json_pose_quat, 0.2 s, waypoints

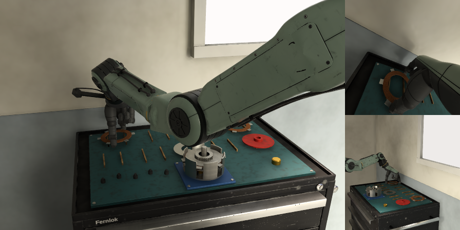R 828 169 25, 1 0 -100, 88 -47 1, 72, tips 20 -5 148, 20 118 150, 8 54 77, -13 50 70. Base. Camera -142 362 476, 87 -34 -37, -37 -93 0
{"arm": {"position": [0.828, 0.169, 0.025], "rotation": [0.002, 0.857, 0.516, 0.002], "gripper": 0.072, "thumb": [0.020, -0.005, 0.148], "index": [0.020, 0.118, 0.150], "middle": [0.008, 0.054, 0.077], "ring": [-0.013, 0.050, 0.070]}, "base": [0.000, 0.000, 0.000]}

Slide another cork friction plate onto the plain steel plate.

{"arm": {"position": [0.814, 0.160, 0.037], "gripper": 0.057, "thumb": [0.020, 0.004, 0.149], "index": [0.020, 0.110, 0.152], "ring": [-0.013, 0.051, 0.068]}}
